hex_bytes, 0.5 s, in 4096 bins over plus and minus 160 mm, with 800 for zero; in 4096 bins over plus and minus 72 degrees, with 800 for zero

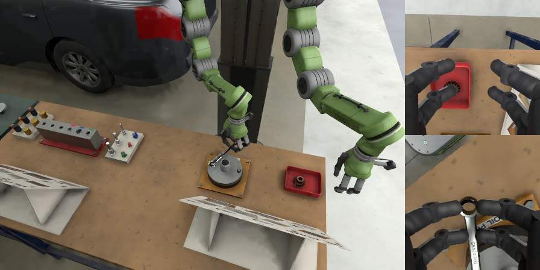R 96 844 657, -1 100 -3, 66 -1 -75, 13, tips 17 -18 131, 18 12 130, -18 10 130, -18 -12 130. L 423 738 416, 0 100 0, -29 0 -96, 40, tips 18 28 147, 18 -28 147, -18 -28 147, -18 28 147. Base. Camera 885, -3 76 65, 100 4 0

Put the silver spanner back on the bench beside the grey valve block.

80786E7FF7FE80586DFFF800800800800800800800800800800800800800800800800800800AE6800800800800800800800800800800800800800800800
